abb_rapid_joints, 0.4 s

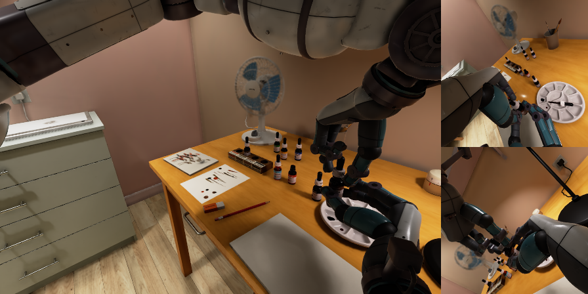R joints 40 48 -23 128 14 -20 121, 674 -109 154, 34 94 -5, 94 -34 1, 19, tips 21 35 153, 34 74 155, 8 74 154. L joints 147 4 -111 96 98 -104 157, 671 -100 198, -1 -1 -100, -31 -95 2, 16, tips 22 -33 153, 23 -84 155, 9 -54 93. Torso joints 317. Base. Camera 306 -256 410, 50 77 -40, 82 -57 -7
T_ROB_R: MoveAbsJ [39.9,48.1,-23.4,128.2,13.6,-19.6,120.9], vmax, fine, tool0;
T_ROB_R: g_MoveTo 18.5;
T_ROB_R: Set_thumb [21.1,35.0,153.5];
T_ROB_R: Set_index [34.3,73.6,154.9];
T_ROB_R: Set_middle [8.0,74.1,154.5];
T_ROB_L: MoveAbsJ [147.4,4.2,-110.5,96.2,98.1,-103.7,156.6], vmax, fine, tool0;
T_ROB_L: g_MoveTo 16.2;
T_ROB_L: Set_thumb [21.6,-32.7,152.9];
T_ROB_L: Set_index [22.9,-84.1,154.6];
T_ROB_L: Set_middle [8.5,-54.4,92.7];
Set_torso [317.0];
Set_base [0.0,0.0,0.0];

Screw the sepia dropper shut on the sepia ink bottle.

T_ROB_R: g_MoveTo 3.2;
T_ROB_R: Set_thumb [25.8,70.4,141.1];
T_ROB_R: Set_index [31.4,57.7,148.9];
T_ROB_R: Set_middle [7.3,57.4,146.5];
T_ROB_L: MoveAbsJ [147.4,4.5,-110.4,96.4,97.9,-103.6,155.6], vmax, fine, tool0;
T_ROB_L: g_MoveTo 12.9;
T_ROB_L: Set_thumb [21.6,-36.7,152.9];
T_ROB_L: Set_index [22.9,-80.2,154.6];
T_ROB_L: Set_middle [8.4,-54.5,92.9];
Set_base [0.1,0.0,0.0];
